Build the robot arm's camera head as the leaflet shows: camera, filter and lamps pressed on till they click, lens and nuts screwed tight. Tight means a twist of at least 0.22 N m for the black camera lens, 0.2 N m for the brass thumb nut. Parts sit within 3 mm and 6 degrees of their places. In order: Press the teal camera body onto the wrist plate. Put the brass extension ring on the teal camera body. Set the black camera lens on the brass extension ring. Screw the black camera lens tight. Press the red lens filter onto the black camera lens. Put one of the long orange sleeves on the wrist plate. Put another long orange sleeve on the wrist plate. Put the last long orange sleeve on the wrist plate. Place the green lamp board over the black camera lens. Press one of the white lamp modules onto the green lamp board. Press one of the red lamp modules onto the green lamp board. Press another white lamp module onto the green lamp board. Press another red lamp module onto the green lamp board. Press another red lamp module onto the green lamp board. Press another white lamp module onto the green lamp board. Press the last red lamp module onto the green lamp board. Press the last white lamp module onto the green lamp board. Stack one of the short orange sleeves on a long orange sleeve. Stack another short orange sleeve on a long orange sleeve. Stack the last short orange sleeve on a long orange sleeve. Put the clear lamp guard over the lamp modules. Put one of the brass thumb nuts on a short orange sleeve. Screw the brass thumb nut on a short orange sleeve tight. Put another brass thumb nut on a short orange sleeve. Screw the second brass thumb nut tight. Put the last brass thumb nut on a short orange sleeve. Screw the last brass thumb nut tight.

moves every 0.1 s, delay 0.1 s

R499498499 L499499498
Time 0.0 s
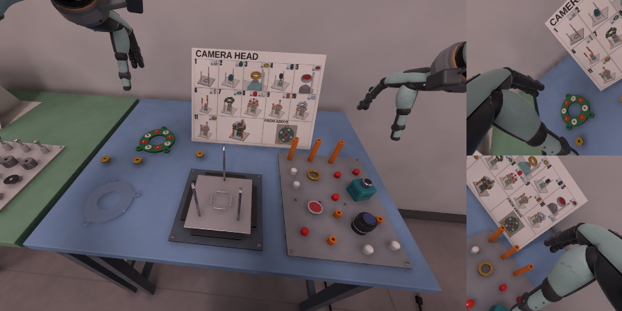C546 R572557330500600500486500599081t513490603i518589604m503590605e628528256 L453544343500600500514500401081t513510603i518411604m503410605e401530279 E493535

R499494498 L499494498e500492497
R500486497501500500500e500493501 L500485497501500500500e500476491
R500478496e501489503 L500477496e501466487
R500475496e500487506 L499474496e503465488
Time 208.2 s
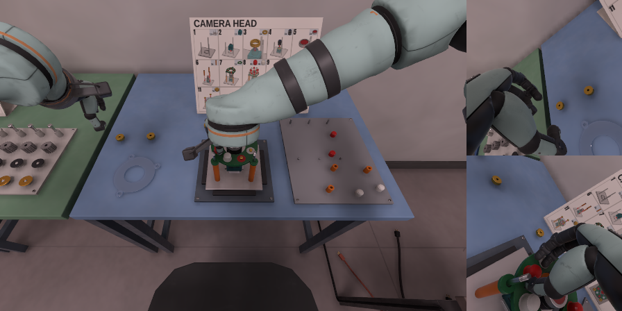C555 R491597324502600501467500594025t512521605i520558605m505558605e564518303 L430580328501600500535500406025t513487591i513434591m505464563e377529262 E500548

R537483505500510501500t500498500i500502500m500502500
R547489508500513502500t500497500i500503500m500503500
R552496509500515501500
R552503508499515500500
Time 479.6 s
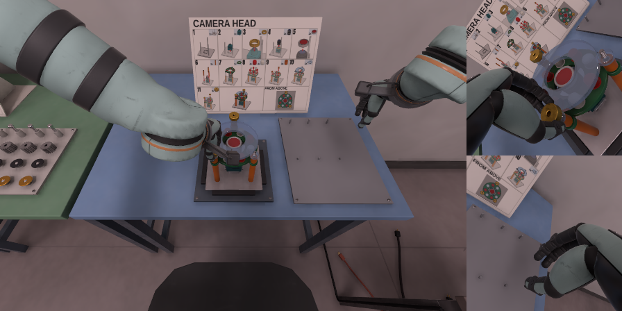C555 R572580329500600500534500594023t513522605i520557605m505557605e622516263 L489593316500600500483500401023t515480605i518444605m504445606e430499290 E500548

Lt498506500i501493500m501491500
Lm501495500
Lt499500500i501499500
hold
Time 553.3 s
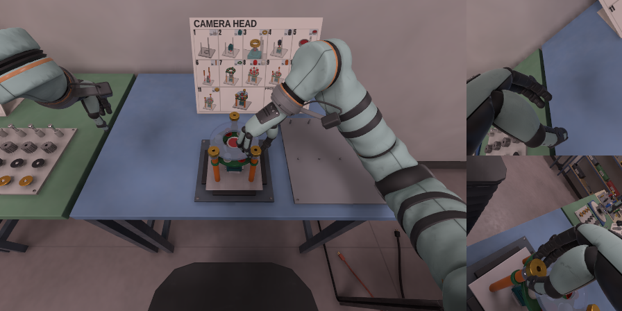C555 R514592316500600499404500473020t512523604i521555606m505556606e585590294 L430580328500600500535500406039t513487605i520435605m505435606e383511260 E500548

Rt500497500i499501500m500501500
R501499499t500497500i499502500m500502500
Rt500494500i499507500m500506500
Rt500496500i500508499m500507499
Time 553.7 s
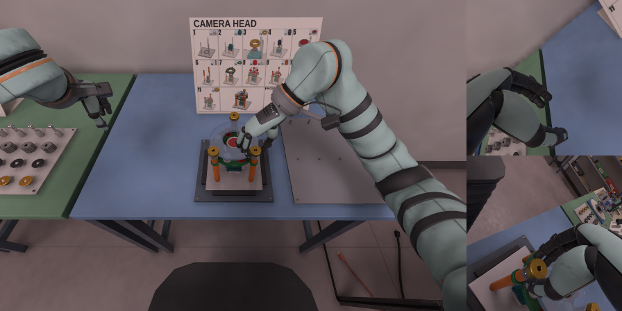C555 R514592316500600500404500474025t512520604i520558606m505558606e585590294 L430580328500600500535500406039t513487605i520435605m505435606e383511260 E500548

Ri500506499m500504499
Rt501499500i500501500m500501500
Ri500499500
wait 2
R501499499500479500500
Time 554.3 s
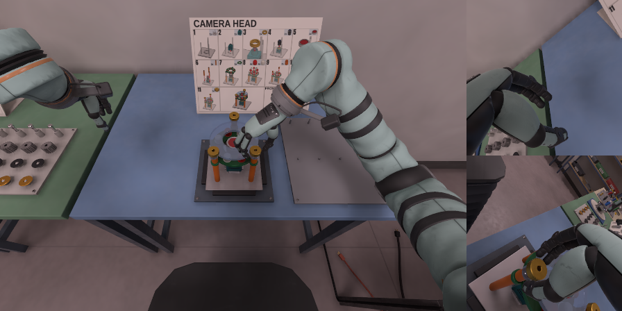C555 R514592316500600500404500474034t513516604i520563605m505563605e585590294 L430580328500600500535500406039t513487605i520435605m505435606e383511260 E500548

R501499498500457500500e494472518
R500499499500451500500
R500498500500450500500
R500498499500450500500
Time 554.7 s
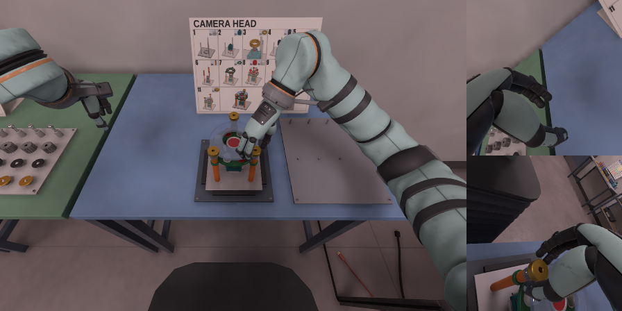C555 R514592316500600500429500430034t513516604i520563605m505562605e583580300 L430580328500600500535500406039t513487605i520435605m505435606e383511260 E500548

R500498499500451501500
R501498498500451501500
R501498498501450500500e474452510
R501498499501450500500
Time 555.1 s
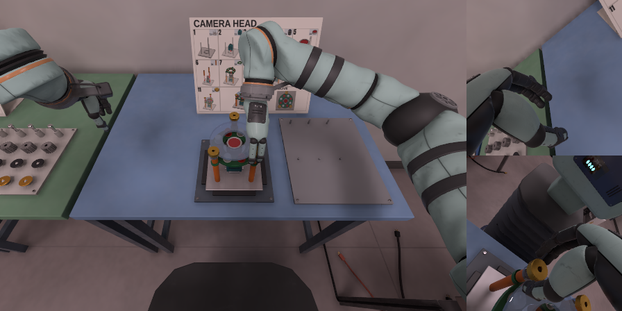C555 R514592316500600500497500400034t513516604i520563605m505562605e575558307 L430580328500600500535500406039t513487605i520435605m505435606e383511260 E500548

R500498499500450500500
R500498499500450500500
R501498499500451501500
R501498499500451501500
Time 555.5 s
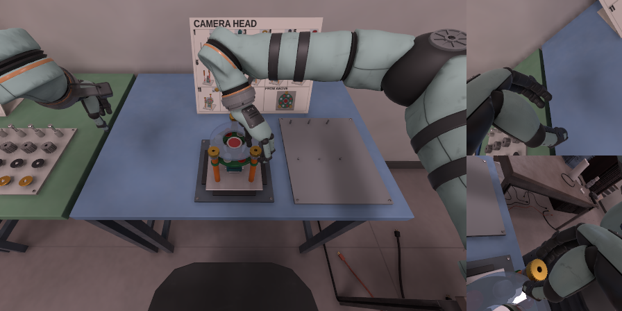C555 R514592316500600500567500426034t513516604i520563605m505562605e563537309 L430580328500600500535500406039t513487605i520435605m505435606e383511260 E500548

R501498498501450500500e488475494
R501498498501450500500
R501499499500450500500
R501499499500451500500
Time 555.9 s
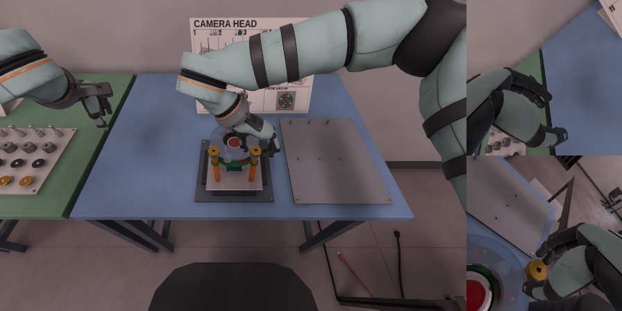C555 R514592316500600500600500493034t513516604i520563605m505562605e558525306 L430580328500600500535500406039t513487605i520435605m505435606e384511260 E500548

R501498499500451500500
R501498499500451500500e519488495
R501498499500451501500
R501498499500451501500
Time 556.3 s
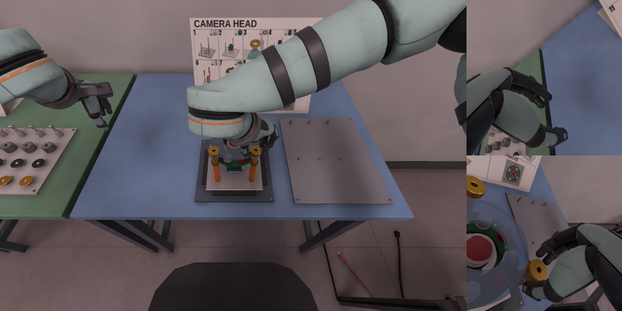C555 R514592316501600500577500564034t513516604i520563605m505562605e562518303 L430580328500600500535500406039t513487605i520435605m505435606e384511260 E500548

R501498499500451501500
R501499499500451501500
R501499499500451501500e548509490
R502499499500451501500
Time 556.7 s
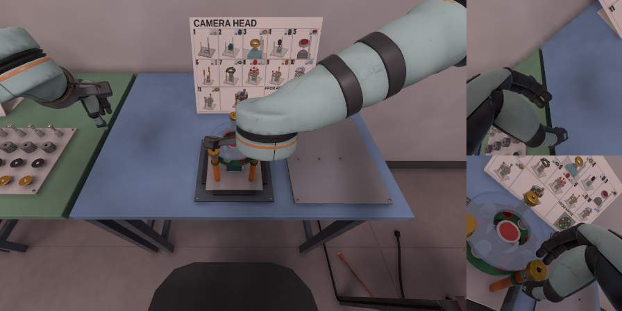C555 R514592316501600500511500599034t513516604i520563605m505562605e578516300 L430579328500600500535500406039t513487605i520435605m505435606e383511260 E500548

R502499499500455501500
R502498500500472501500
R501498500
hold
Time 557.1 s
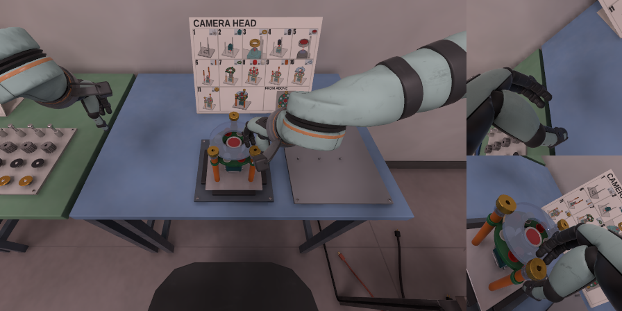C555 R513592316501600501451500587034t513516604i520563605m505562605e594520295 L430579328500600500535500406039t513487605i520435605m505435606e383511260 E500548

Rt500502500i500498500m500497500
Rt500504500i500495500m500495500
Rm500495500
R501499499500500500500t500504500i500495500m500495500
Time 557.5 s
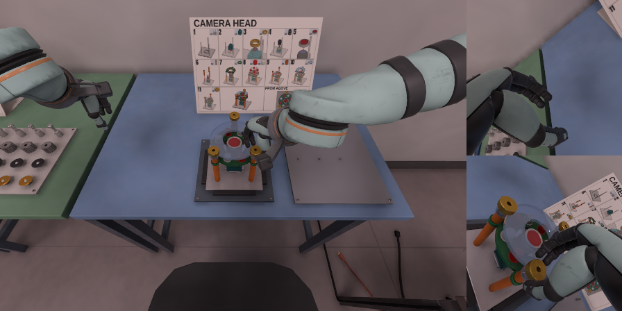C555 R514592316500600500451500587030t513518604i520561605m505560605e595520295 L430580328500600500535500406039t513487605i520435605m505435606e383511260 E500548

Rt500503500i500495500m500495500
Rt500503500i500495500m500495500
Rt500503500i500497500m500499499
Rt500501500i500499500m500498499
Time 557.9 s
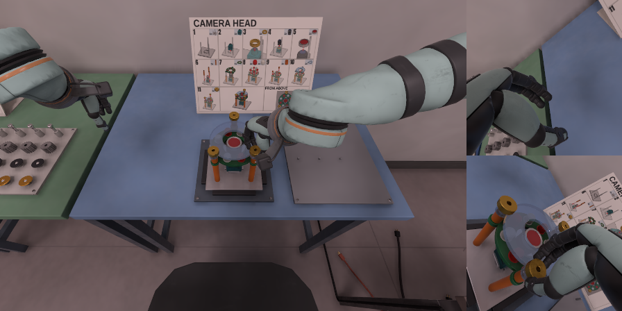C555 R514592316500600500451500587021t513521604i520555606m505555606e595520295 L430580328500600500535500406039t513487605i520435605m505435606e383511260 E500548

Rt500506499i499498499m500497498
Rt501510497i499496498m500494498
R501499499500503500500i499495498
R501499499500521500500t500510497i499494498m500494498
R500499499500540500500i499494499
R500499499500548500500t500508498
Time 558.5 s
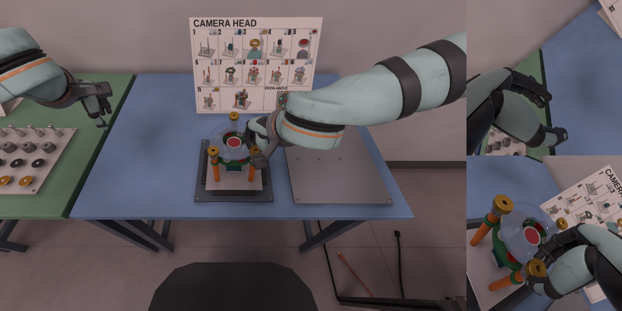C555 R514592316500600500463500593019t513523604i520555605m505554605e591519296 L430579328500600500535501406039t513487605i520435605m505435606e383511260 E500548

R500498499500550500500t501509498
R501499499500551499500t502510498
R501499499500550499500
R501499498500550499500
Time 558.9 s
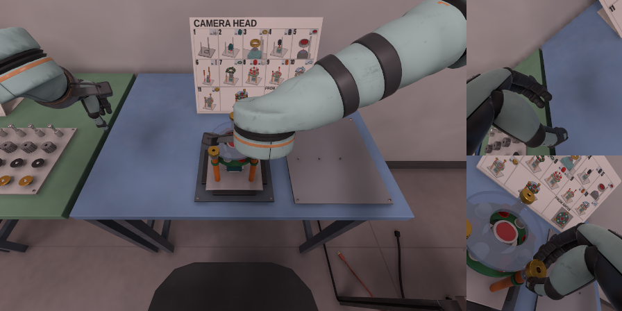C555 R514592316499600499536501593019t512522604i520554605m505554605e573516302 L430580328500600500535500406039t513487605i520435605m505435606e383511260 E500548

R501499498500550499500e470511507
R501499499500550499500
R501499499500550500500
R501499499501550500500
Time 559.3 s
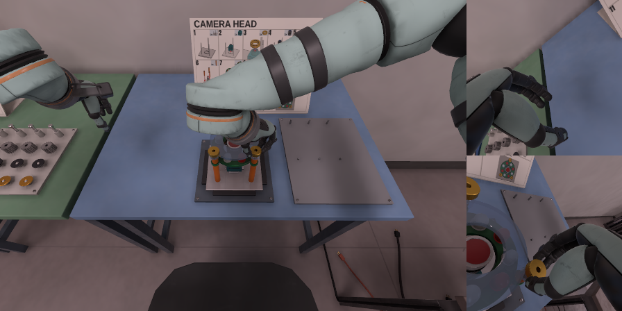C555 R514592316500600499590500543019t512522604i520554605m505554605e560520304 L430580328500600500535500406039t513487605i520435605m505435606e384511260 E500548

R501499499500550500500e496522507
R501499499500549500500
R501499499500549500500
R501499499500549500500e513533507
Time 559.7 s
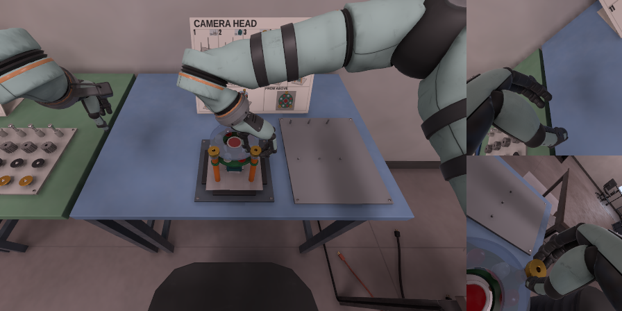C555 R514592316500600500595500468019t512522604i520554605m505554605e558529307 L430580328500600500535500406039t513487605i520435605m505435606e384511260 E500548

R501499499500549500500
R501500499500549500500
R502500499500549500500
R502499499500549500500
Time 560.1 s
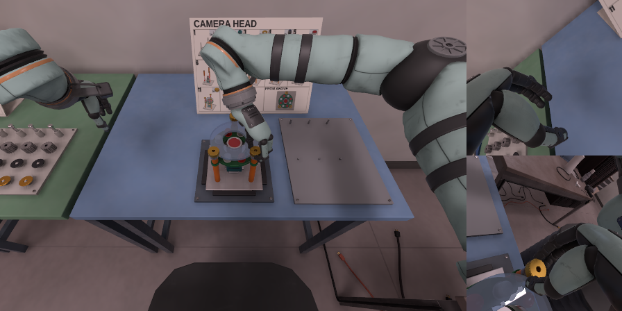C555 R513592316500600500546500411019t512523604i520554605m505554605e567544309 L430580328500600500535500406039t513487605i520435605m505435606e383511260 E500548

R502499499500550500500e526553491
R502500499500550500500t503510498
R502500499500550500500
R501500499500550500500
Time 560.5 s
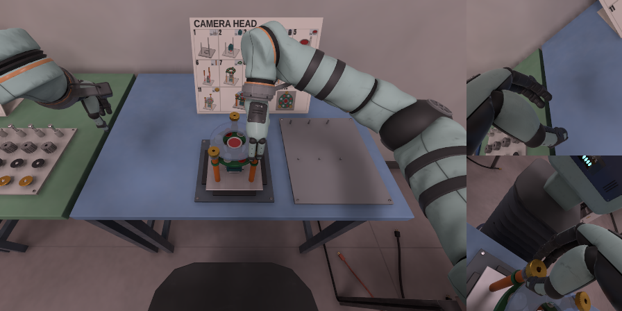C555 R514592316500600500473500404019t512523604i520554605m505554605e578566305 L430580328500600500535500406039t513487605i520435605m505435606e383511260 E500548

R502500499501550500500e512546478
R502499499501550500500
R501499499501546501500t503507498i500496499m500496499
R501499499500528501500t501502500i500498500m500498500
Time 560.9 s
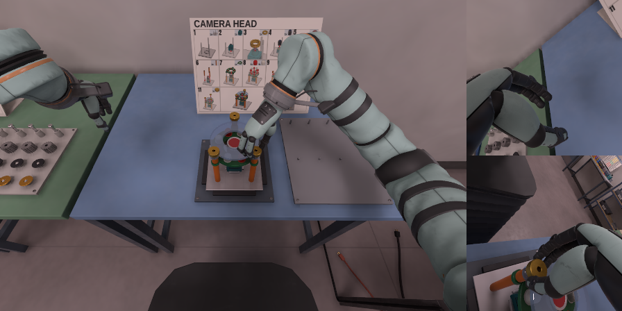C555 R514592316501600500414501450019t512523604i520555605m505555605e584586297 L430580328500600500535500406039t513487605i520435605m505435606e383511260 E500548

R502499499500510501500t500499500i499500500m500501500
R501499499501501500500t500498500i499501500
Rt500497500i500501499m500501499
Rt500497500i500502500m500502500
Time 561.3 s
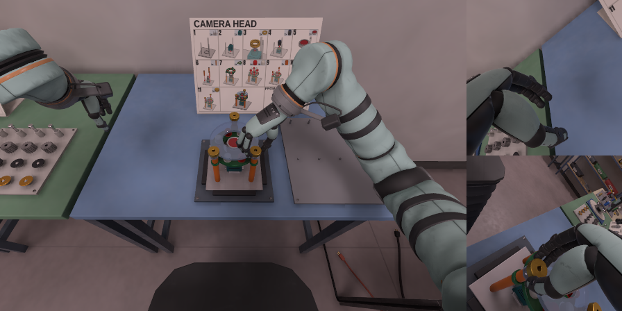C555 R514592316500600499404499474022t512522604i520556606m505557606e585591293 L430580328500600500535500406039t513487605i520435605m505435606e383511260 E500548

Rt500494500i500506500m500506500
Rt500496500i500507500m500507500
Ri500504500m500504500
Rt501499500
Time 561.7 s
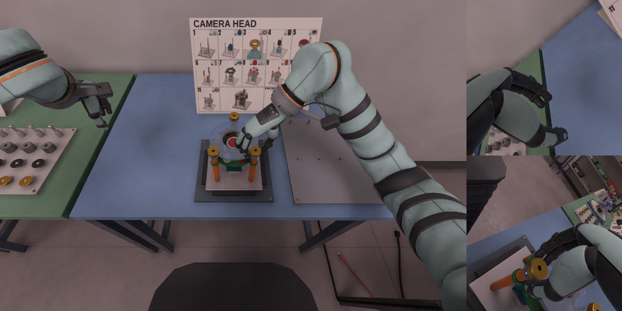C555 R514593316500600500404500473032t512517604i520562606m505562605e585591293 L430580328500600500535500406039t513487605i520435605m505435606e383511260 E500548

hold
hold
R500499499500479500500
R500499498500458500500
R500499499500451500500e491463522
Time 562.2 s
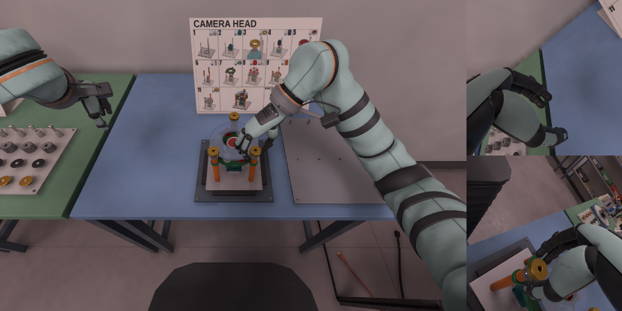C555 R513593316500600500408500460034t513517604i520563606m505563605e585588295 L430580328500600500535501406039t513487605i520435605m505435606e383511260 E500548

R501498500500450500500
R500498499500450500500
R500498498500451501500
R501498498501451501500
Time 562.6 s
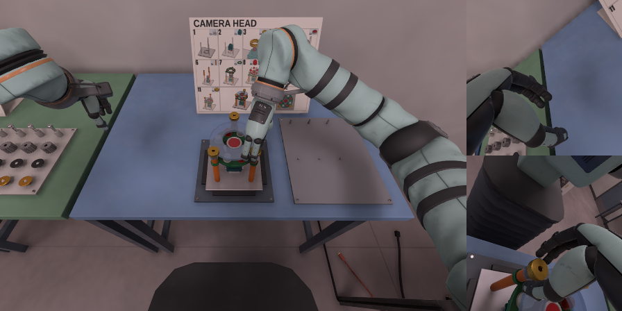C555 R514593316501600500461500408034t513517604i520563606m505563605e580569304 L430580328500600500535500406039t513487605i520435605m505435606e383511260 E500548

R501498499501450501500
R500498499500450500500e471453506
R500498499500451500500
R500498499501450500500
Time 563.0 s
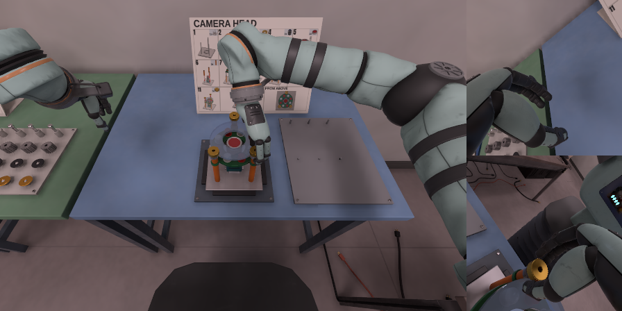C555 R514593316500600500535500406034t513517604i520563606m505563605e569548309 L430580328500600500535500406039t513487605i520435605m505435606e383511260 E500548

R501498498501450501500
R501498498500451500500
R501499498500450500500
R501499499500450500500e494479494
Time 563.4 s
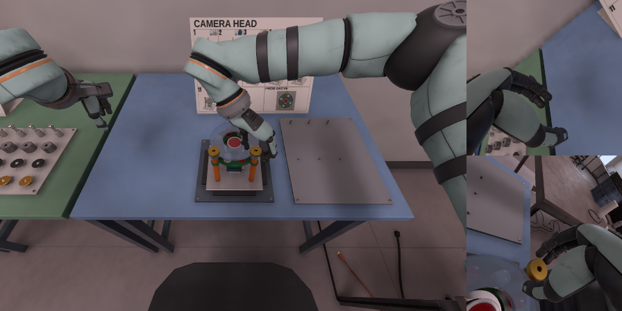C555 R514593316500600500590500456034t513517604i520563606m505563605e559531307 L430580328500600500535500406039t513487605i520435605m505435606e384511260 E500548

R501498499500451500500
R501498499500451501500
R501498499500451501500
R501498499500451500500e518488495
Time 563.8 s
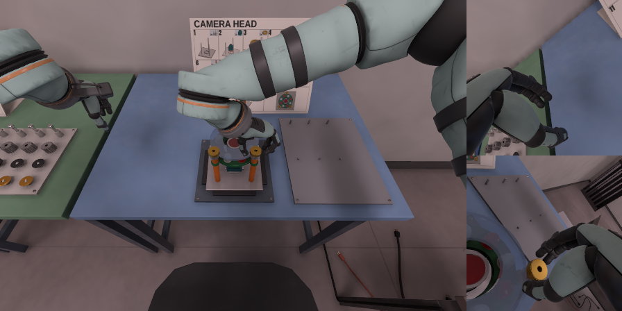C555 R514593316500600499595500530034t513517604i520563606m505563605e559521305 L430580328500600500535500406039t513487605i520435605m505435606e384511260 E500548

R501498498500451500500
R501498499500451501500
R501499499500451501500
R501499499500451501500
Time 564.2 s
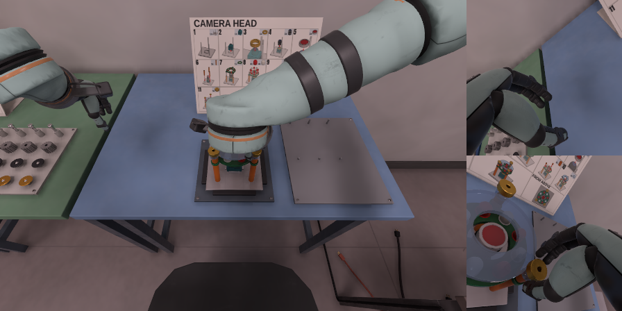C555 R514592316501600500548500588034t513517604i520563606m505563605e569516302 L430580328500600500535500406039t513487605i520435605m505435606e384511260 E500548

R501498499500451501500
R501499499500451501500
R501499499500455501500
R502499500500472501500
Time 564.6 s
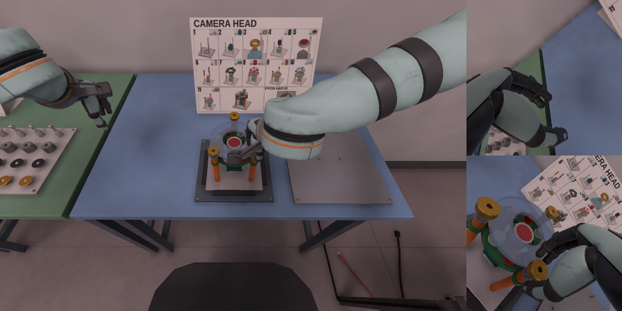C555 R513592316501600500474500596034t513517604i520563606m505563605e587518298 L430580328500600500535500406039t513487605i520435605m505435606e383511260 E500548

hold
hold
Rt500503500i500497500m500497500
Rt500505500i500494500m500495500
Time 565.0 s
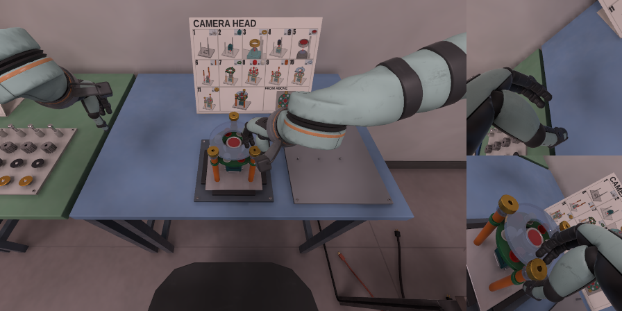C555 R513593316500600500451500587034t513517604i520563606m505563605e594520295 L430580328500600500535500406039t513487605i520435605m505435606e383511260 E500548

Rm500495500
R501498499t500504500i500494500m500495500
Rt500503500i500494500m500495500
Rt500499500i500494500m500495500
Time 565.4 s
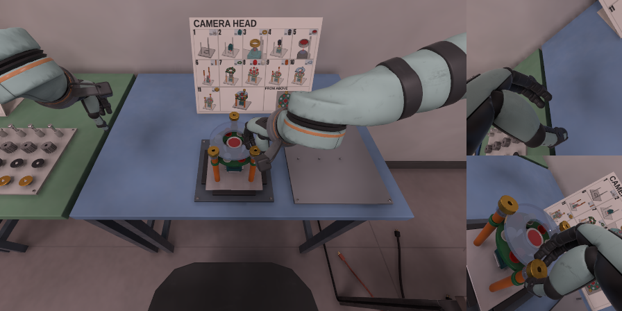C555 R513592316500600500451500587024t513521604i520557606m505558605e594520295 L430580328500600500535500406039t513487605i520435605m505435606e383511260 E500548

Rt499500500i500498500m500499500
Rt500505499i499497499m500498499
Rt501510498i499496498m500497498
Rt501512497i499495498m500496498
R501499499500503500500
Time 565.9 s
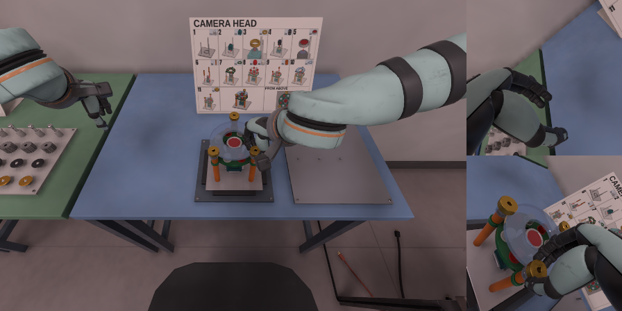C555 R513592316500600500451500587020t513522604i520554605m505555605e594520295 L430580328500600500535500406039t513487605i520435605m505435606e383511260 E500548

R501499499500521500500i499494498m500494498
R500499499500540500500
R500499499500548500500i499493498
R500499499500550499500t501510498
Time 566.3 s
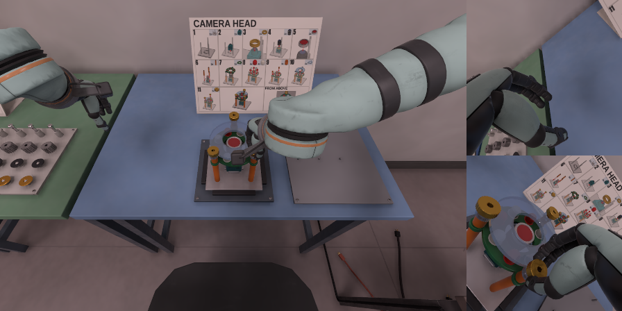C555 R513593316500600500489500599019t512523604i520554605m505555605e586518298 L430580328500600500535500406039t513487605i520435605m505435606e383511260 E500548

R500499499500550499500
R501499498500551500500
R501499498500551500500e466509508
R501499498500550499500t504511497i499495499
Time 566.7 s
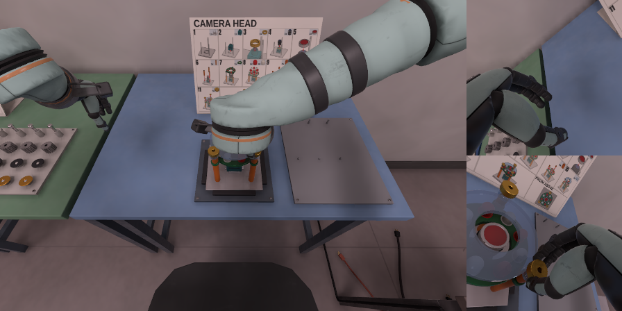C555 R513593316499600499561501579019t511523604i520554605m505555605e568517302 L430580328500600500535500406039t513487605i520435605m505435606e383511260 E500548

R501499498500550499500
R501499498500550500500
R500499499500550500500
R501499499500550500500e495522507
